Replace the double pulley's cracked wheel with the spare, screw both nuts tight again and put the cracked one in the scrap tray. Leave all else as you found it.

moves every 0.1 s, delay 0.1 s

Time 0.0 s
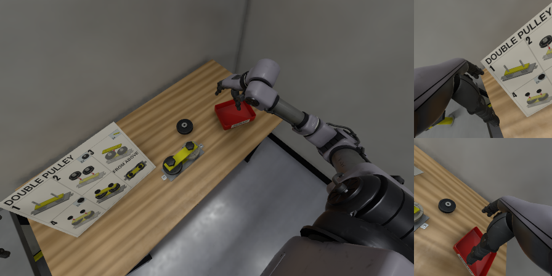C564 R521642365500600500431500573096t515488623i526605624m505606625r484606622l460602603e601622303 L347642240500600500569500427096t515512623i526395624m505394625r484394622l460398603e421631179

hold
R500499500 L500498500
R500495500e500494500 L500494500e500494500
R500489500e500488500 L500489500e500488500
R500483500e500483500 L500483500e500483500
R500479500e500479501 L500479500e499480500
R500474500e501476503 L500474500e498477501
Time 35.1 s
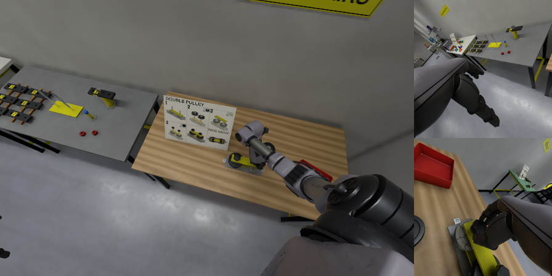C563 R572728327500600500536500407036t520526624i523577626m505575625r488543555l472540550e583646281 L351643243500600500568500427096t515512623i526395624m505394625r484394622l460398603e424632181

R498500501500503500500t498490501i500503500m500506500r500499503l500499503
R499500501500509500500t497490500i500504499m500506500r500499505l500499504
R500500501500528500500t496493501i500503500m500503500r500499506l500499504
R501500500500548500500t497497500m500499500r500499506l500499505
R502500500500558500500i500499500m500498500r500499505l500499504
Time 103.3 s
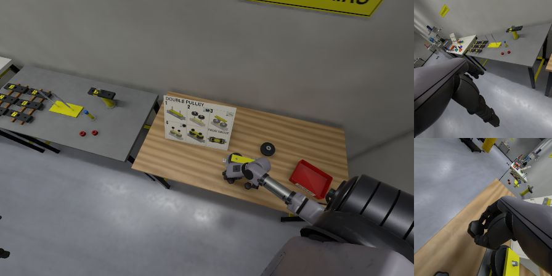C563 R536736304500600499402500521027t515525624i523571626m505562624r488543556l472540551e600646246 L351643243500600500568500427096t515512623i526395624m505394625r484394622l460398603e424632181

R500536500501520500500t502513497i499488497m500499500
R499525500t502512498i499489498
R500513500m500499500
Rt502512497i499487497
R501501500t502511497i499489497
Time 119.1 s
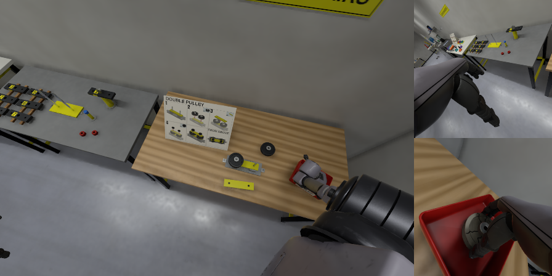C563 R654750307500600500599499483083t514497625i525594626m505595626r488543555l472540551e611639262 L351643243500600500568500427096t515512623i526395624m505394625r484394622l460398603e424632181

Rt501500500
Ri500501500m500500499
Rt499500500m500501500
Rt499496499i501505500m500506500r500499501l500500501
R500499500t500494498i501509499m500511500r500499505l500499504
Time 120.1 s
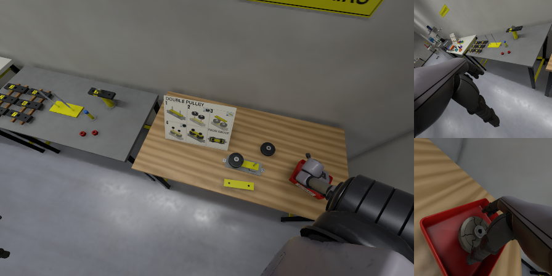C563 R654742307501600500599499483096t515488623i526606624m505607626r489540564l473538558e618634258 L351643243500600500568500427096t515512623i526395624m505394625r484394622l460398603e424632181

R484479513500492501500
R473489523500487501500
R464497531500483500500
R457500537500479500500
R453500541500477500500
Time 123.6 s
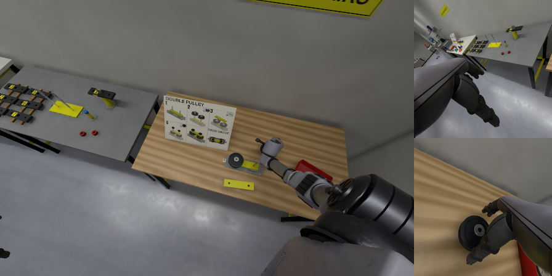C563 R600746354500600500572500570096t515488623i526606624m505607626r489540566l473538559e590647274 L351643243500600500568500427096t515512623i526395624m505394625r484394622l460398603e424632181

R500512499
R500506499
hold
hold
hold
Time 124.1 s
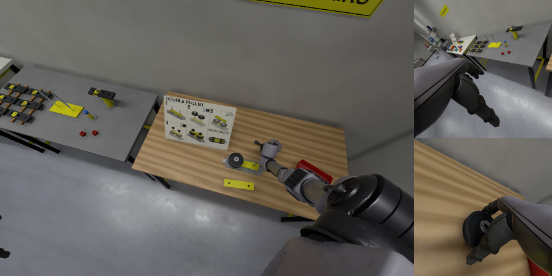C563 R600752354500600500572500570096t515488623i526606624m505607626r489540566l473538559e583647279 L351643243500600500568500427096t515512623i526395624m505394625r484394622l460398603e424632181

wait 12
Rt500503501i500498501
Rt500509502i499493501m500496500
Rt500509501i499490501m500493500
Ri499489500m500490500
Rt500504500i500502500m500490500
Rt500509502i500498501m500498500
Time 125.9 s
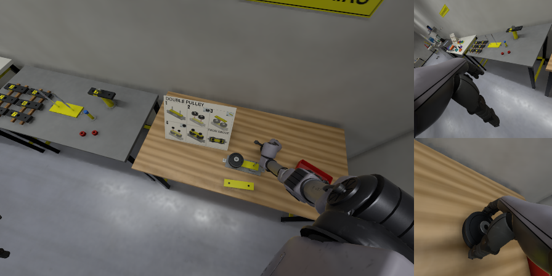C563 R600752354500600500572500570087t515496624i525596625m505599625r489540566l473538559e583647278 L351643243500600500568500427096t515512623i526395624m505394625r484394622l460398603e424632181

Rt501529502i499487502m500492501r500500498l500500498
Rt502545497i498477501m500482499r500500497
R501499500t503547494i498475500m500478498r500500497l500500497
R501490500t504547494i498474500m500477498r500500497
R501478501500499500500r500500497l500500498
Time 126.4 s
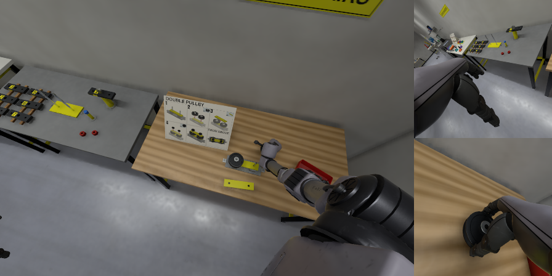C563 R600752354500600500572500570082t514500625i525597626m505598626r489540563l473538557e584647278 L351643243500600500568500427096t515512623i526395624m505394625r484394622l460398603e424632181

R501464501500494500500r500500497l500500498
R500455500500490500500r500501497l500500498
R498452496500488500500
R493459492500487500500t505546494r500501498l500501498
R482472481499486500500
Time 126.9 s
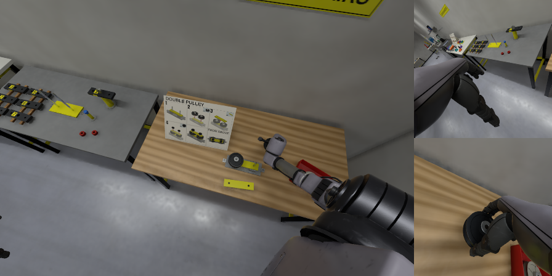C563 R600733354500600501563499578082t514501625i525596626m505598626r488541558l473538554e605642268 L351643243500600500568500427096t515512623i526395624m505394625r484394622l460398603e424632181

R472486471499486500500r500501498l500501498
R464496461500486501500
R460499456500485501500
R462500457500486500500t505546494r500501499l500501499
R466500464500488500500
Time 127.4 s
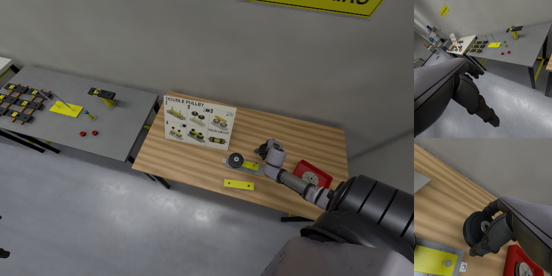C563 R585725338500600500541500591082t514501625i525596626m505598626r488542556l472539551e612640252 L351643243500600500568500427096t515512623i526395624m505394625r484394622l460398603e424632181

R476502475500491501500
R485503484499494501500
R493502492
R497500497500499500500
hold
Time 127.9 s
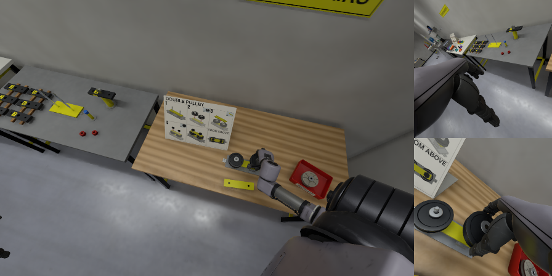C563 R573726326500600500528500596082t514501625i525597626m505598626r488543555l472540551e607642241 L351643243500600500568500427096t515512623i526395624m505394625r484394622l460398603e424632181

hold
hold
R500502501
R500504501
R500505501
R500505500
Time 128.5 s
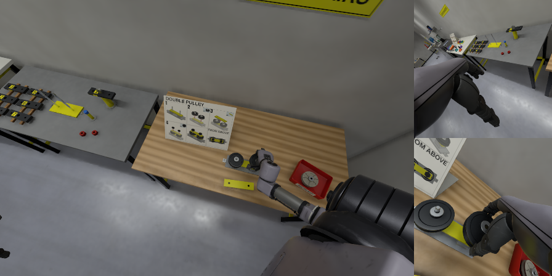C563 R573727326500600500527500596082t514501625i525597626m505598626r488543555l472540551e606642241 L351643243500600500568500427096t515512623i526395624m505394625r484394622l460398603e424632181

R500505500
R500507500t506546494
R500499500
R500499499t503548493m500479498
hold
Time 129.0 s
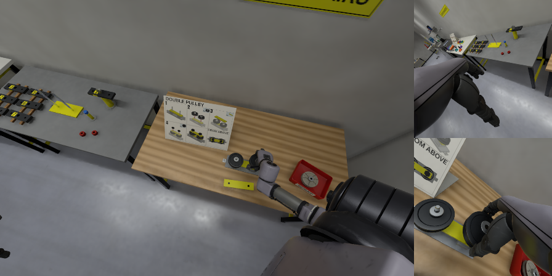C563 R573728326500600500527500596082t515500625i525596626m505597625r488543555l472540551e606642241 L351643243500600500568500427096t515512623i526395624m505394625r484394622l460398603e424632181

hold
hold
hold
R500498500
R500496500
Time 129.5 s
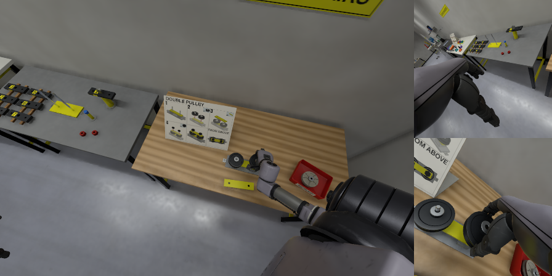C563 R573728326500600500527500596081t513500625i525596626m505598625r488543555l472540551e606642241 L351643243500600500568500427096t515512623i526395624m505394625r484394622l460398603e424632181

Rt506547494
hold
hold
hold
R499500500
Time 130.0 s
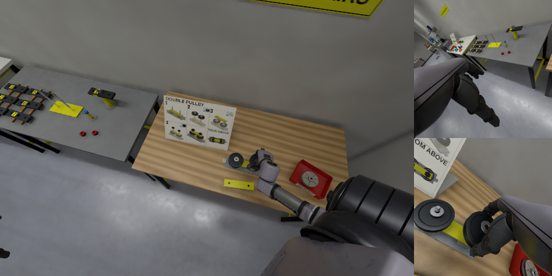C563 R573727326500600500527500596081t513500625i525596626m505598625r488543555l472540551e606642241 L351643243500600500568500427096t515512623i526395624m505394625r484394622l460398603e424632181

R499501500
R499503500
R500505500
R500506500
R500506500
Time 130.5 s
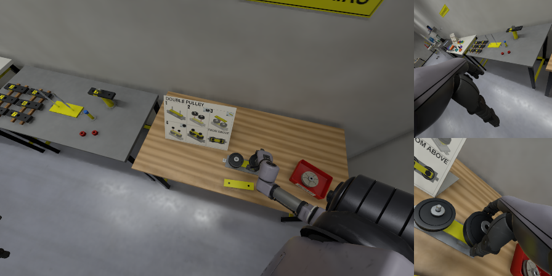C563 R573729326500600500527500596081t514500625i525596626m505598625r488543555l472540551e605643241 L351643243500600500568500427096t515512623i526395624m505394625r484394622l460398603e424632181

R500505501
R500505501
R500505500
R500505500500500501500
R500505500
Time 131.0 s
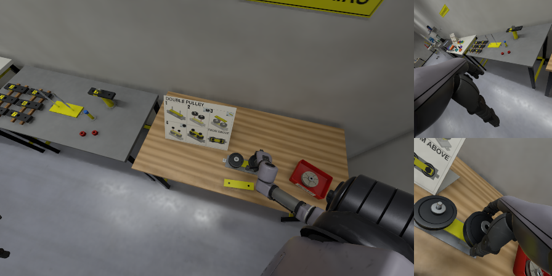C563 R573732326500600500527500596081t514500625i525596626m505598625r488543555l472540551e603644241 L351643243500600500568500427096t515512623i526395624m505394625r484394622l460398603e424632181

R501505500
R500505500
R500505500
R500505500
R500506500
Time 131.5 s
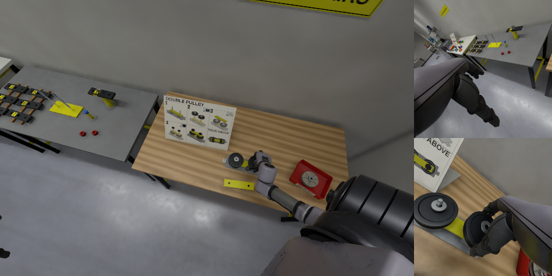C563 R573735326500600500527500596081t514500625i525596626m505598625r488543555l472540551e602644242 L351643243500600500568500427096t515512623i526395624m505394625r484394622l460398603e424632181

R500506500
R500505500
R500505500
R500505500t506547494
R500505500
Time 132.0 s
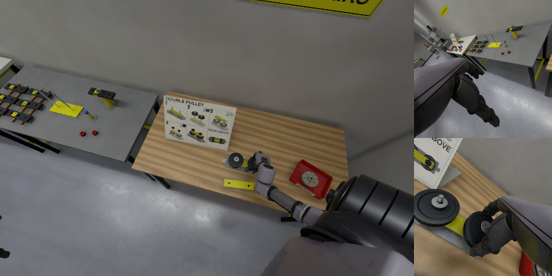C563 R573738326500600500527500596081t514500625i525596625m505598625r488543555l472540551e600645243 L351643243500600500568500427096t515512623i526395624m505394625r484394622l460398603e424632181

R500506500
R500506500
R500505500
R500505501
R500505501
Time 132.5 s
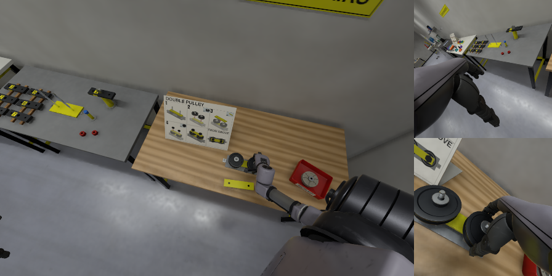C563 R573741326500600500527500596082t515500625i525596625m505597625r488543555l472540551e599646243 L351643243500600500568500427096t515512623i526395624m505394625r484394622l460398603e424632181

R500504500
hold
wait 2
Rt502524500i499487501m500489500
Rt499500500i500499500m500499500
R500501500t500499500i500501500m500501500
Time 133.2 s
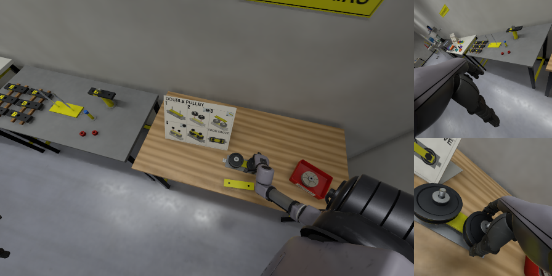C563 R573743326500600500527500596082t515500625i525596625m505598625r488543555l472540551e598647244 L351643243500600500568500427096t515512623i526395624m505394625r484394622l460398603e424632181

hold
R500500500t500501500i500501500m500501500
R500500500500499500500t500500501m500501500
Rt500497500i500505500m500505500r500500501
R500499500500500500500t501493498i500504500m500506500r500498505l500499504
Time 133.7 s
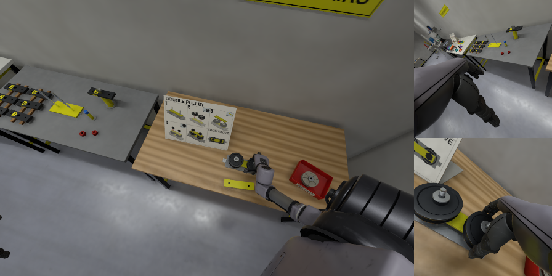C563 R573743326500600500527500596089t514496625i525599625m505600625r488543555l472540551e598647244 L351643243500600500568500427096t515512623i526395624m505394625r484394622l460398603e424632181

R500492500t501492498i500504500m500504500r500499505l501498506
R500483500t501495499r500499505l501498507
R501471500r500499505
R499463498t500501500r500499505l500500503
R492465491500499500500
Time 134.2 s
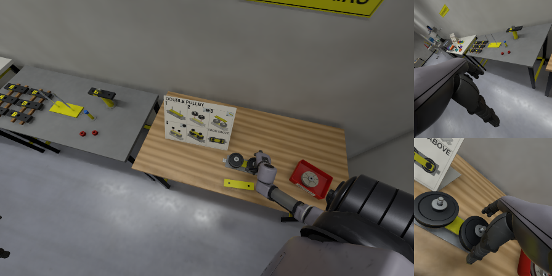C563 R573734326500600500527500596096t515489623i526603625m505605625r489541563l473537558e602645242 L351643243500600500568500427096t515512623i526395624m505394625r484394622l460398603e424632181

R483475482500498500500
R472488470500496500500
R465497460500495500500
R460504455500494500500
R461510457500494500500
